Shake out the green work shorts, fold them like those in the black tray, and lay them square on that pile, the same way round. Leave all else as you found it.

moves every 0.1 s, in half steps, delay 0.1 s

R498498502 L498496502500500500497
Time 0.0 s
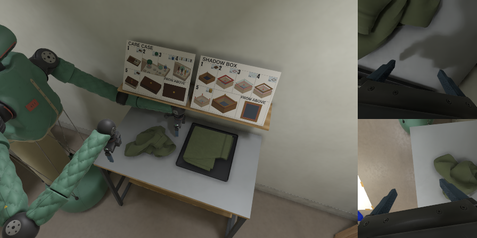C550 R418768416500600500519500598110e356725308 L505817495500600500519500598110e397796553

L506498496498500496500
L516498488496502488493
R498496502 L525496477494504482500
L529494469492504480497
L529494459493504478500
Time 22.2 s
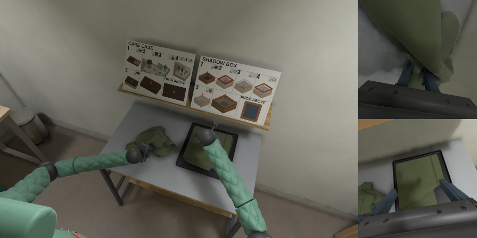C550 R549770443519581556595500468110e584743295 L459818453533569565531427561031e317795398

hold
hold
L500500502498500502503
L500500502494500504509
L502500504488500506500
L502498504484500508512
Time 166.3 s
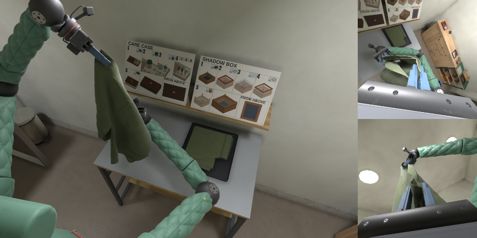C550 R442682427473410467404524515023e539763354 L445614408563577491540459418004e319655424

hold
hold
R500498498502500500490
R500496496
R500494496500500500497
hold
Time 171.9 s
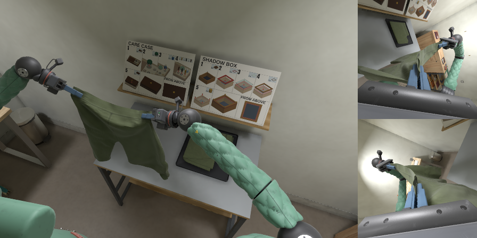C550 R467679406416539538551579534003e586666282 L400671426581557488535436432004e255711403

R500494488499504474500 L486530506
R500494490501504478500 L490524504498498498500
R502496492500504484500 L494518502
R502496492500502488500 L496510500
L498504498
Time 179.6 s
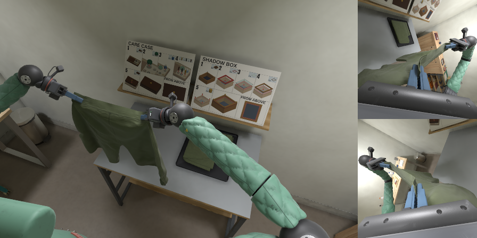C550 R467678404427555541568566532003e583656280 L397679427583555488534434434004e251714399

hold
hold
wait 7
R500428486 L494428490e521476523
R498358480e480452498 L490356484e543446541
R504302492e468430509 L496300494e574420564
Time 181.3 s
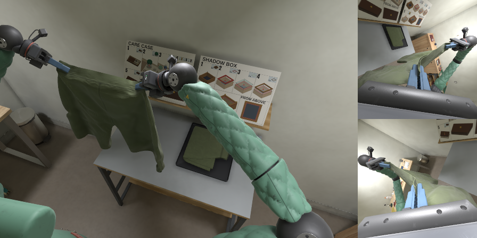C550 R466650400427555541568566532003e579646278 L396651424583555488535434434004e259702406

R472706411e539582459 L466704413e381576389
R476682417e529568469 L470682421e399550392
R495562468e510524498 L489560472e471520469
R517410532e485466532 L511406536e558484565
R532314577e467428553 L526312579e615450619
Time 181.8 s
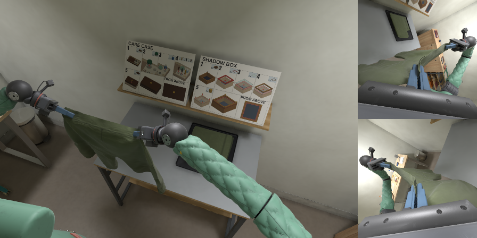C550 R462674389427555541568566532003e584655271 L392674413583555488534434433004e245711394

R534290583e459422559 L528290583e627426615
R528280571e453420559 L522278571e626404599
R515328536 L511328540e594422566
R498484484 L494482486e508500506
R485632442 L479630445e423574448
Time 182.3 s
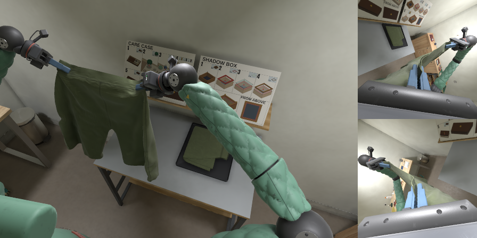C550 R467637404427556541568566531003e576640280 L397638428582556487535434434004e266696411

R478698423 L472696427
R476702421e541582465 L470702425e388586399
R478702423e533570467 L470702423e393562383
R489612454e516538486 L481612456
R510462510e494488518 L502460514
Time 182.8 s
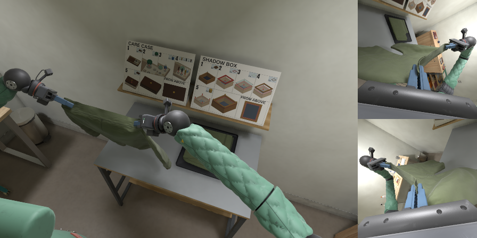C550 R461682387427554541567567532003e585659270 L392682411583555488534433434004e239713388

R527340559e473442547 L521338563e598462604
R532294577e463422557 L528292581e625432619
R528286573e457422559 L524284575e626412605
R523288559e453422557 L519286560e620402587
R508422508e483476524 L502422510e541468529
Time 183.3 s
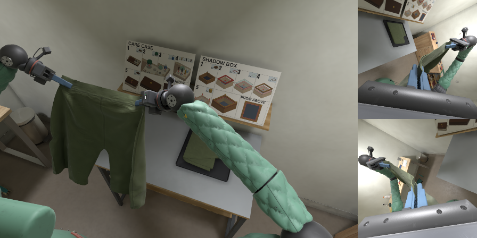C550 R467642403427555540568566531003e576641281 L397642427582555487534433434004e266696412

R491582458e522540485 L485582460e451552467
R482684430e545582465 L474684431e396600423
R478704423e543582465 L470702427e388592405
R480702427e535576471 L472700429e394572395
R482672434e527564479 L476670435e412550404
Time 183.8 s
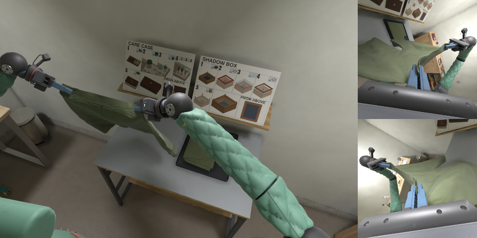C550 R463673391427554541568566532003e584655272 L393674415583555488534434433004e245711394

R487602446e514540484 L481602448e444522435
R491536458 L485534462
R495506466 L487504470
R497498474 L491498476
R500496484
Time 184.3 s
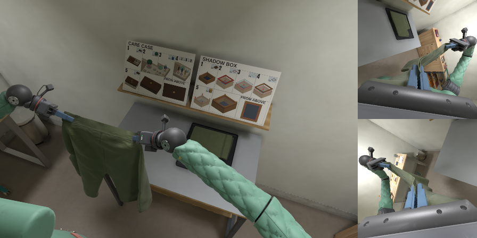C550 R460687382427555541568566532003e586660267 L390687406583555488534434434004e236713383

L496496496
R502498496
hold
hold
hold
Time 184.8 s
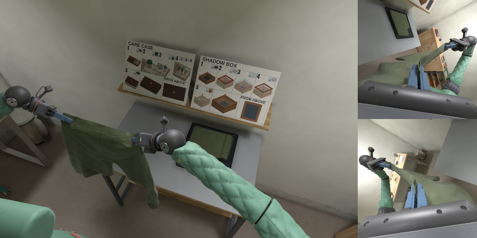C550 R459687381427555541568566532003e586661267 L390688405583555487534433434004e235713383

R502496494
hold
hold
hold
hold
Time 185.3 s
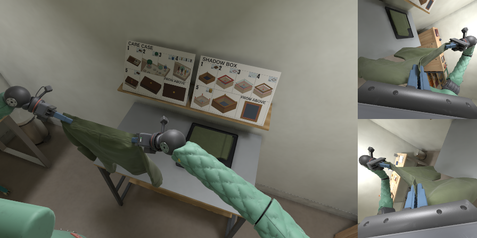C550 R459687381427555541568566532003e586661267 L390687405583555487534434434004e235713383

hold
hold
hold
hold
hold
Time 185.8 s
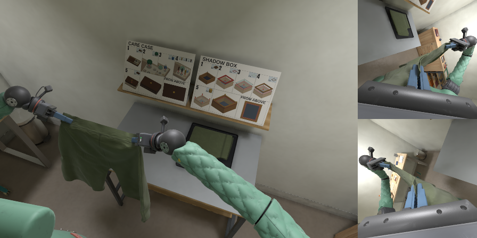C550 R459687381427555541568566532003e586661267 L390687405583555487534434434004e235713383

hold
hold
hold
hold
hold
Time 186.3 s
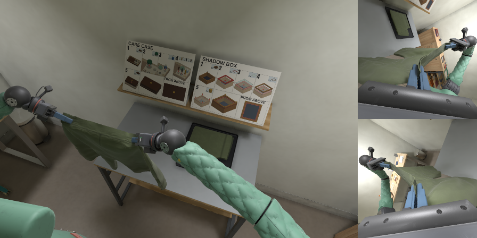C550 R459687381427555541568566532003e586661267 L390687405583555487534434434004e235713383

hold
hold
hold
hold
hold
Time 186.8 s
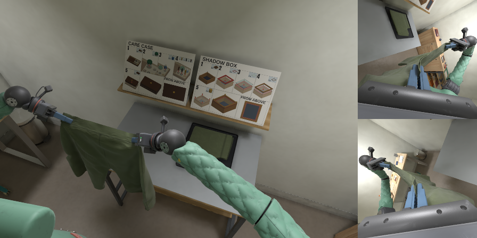C550 R459687381427555541568566532003e586661267 L390687405583555487534434434004e235713383

hold
hold
hold
hold
hold
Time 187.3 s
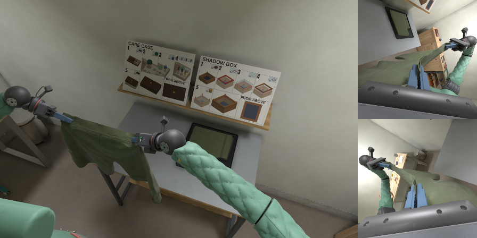C550 R459687381427555541568566532003e586661267 L390687405583555487534434434004e235713383

hold
hold
hold
hold
hold
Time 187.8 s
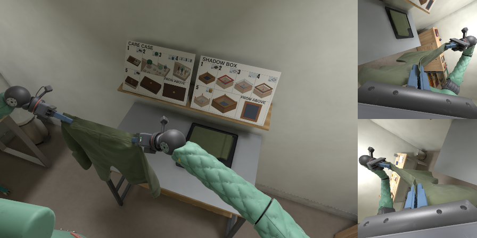C550 R459687381427555541568566532003e586661267 L390687405583555487534434434004e235713383

hold
hold
hold
hold
hold
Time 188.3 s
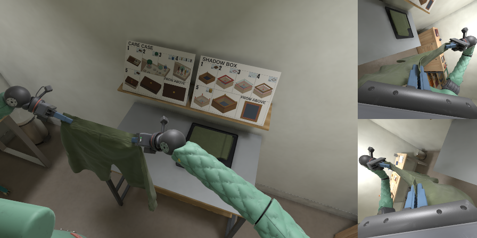C550 R459687381427555541568566532003e586661267 L390687405583555487534434434004e235713383

hold
hold
hold
hold
hold
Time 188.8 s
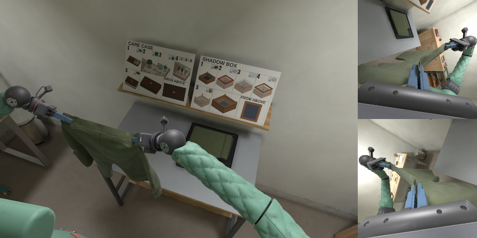C550 R459687381427555541568566532003e586661267 L390687405583555487534434434004e235713383

hold
hold
hold
hold
hold
